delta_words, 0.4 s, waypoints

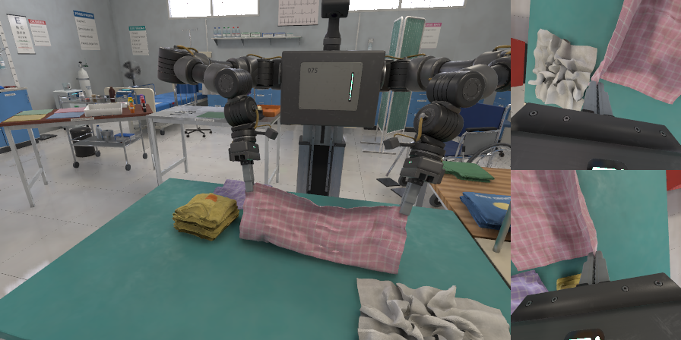R -15 331 700, 11 91 -40, -29 -36 -89, 2. L 345 330 577, -31 91 -28, 21 35 91, 2. Base. Camera 1277, 0 37 93, 100 0 0

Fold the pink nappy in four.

R right 13 down 23 away 43 tipnear 3 cw 1 close 2 L right 14 down 24 away 43 tipnear 2 tipleft 2 close 2 B500500500
